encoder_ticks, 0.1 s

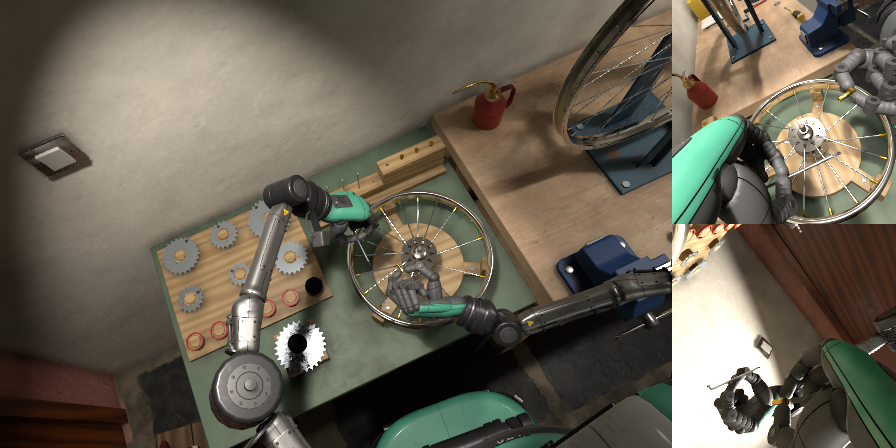R joints 73 46 -104 127 -62 -44 25, 453 46 268, 95 20 24, -21 98 0, 0, tips 18 35 106, 19 55 108, 6 45 64, -10 41 58, -22 41 52. L joints 109 28 -116 62 -33 73 122, 544 100 241, -24 4 -97, -11 99 7, 0, tips 17 -39 106, 19 -52 108, 7 -44 65, -10 -42 57, -22 -42 52. Torso joints 330. Base. Camera 174 158 1181, 41 -3 -91, -32 -94 -11
2874,2569,862,3488,1344,1550,2329,0,18,35,106,19,55,108,6,45,64,-10,41,58,-22,41,52,3288,2361,730,2754,1667,2875,3442,0,17,-39,106,19,-52,108,7,-44,65,-10,-42,57,-22,-42,52,330,0,0,2048

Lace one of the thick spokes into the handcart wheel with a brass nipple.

2875,2563,863,3482,1349,1552,2328,0,18,38,104,20,51,106,6,45,65,-10,42,58,-21,41,52,3283,2358,730,2743,1668,2880,3435,0,18,-43,104,19,-49,107,7,-45,65,-10,-43,57,-21,-41,53,331,-49,-7,1989
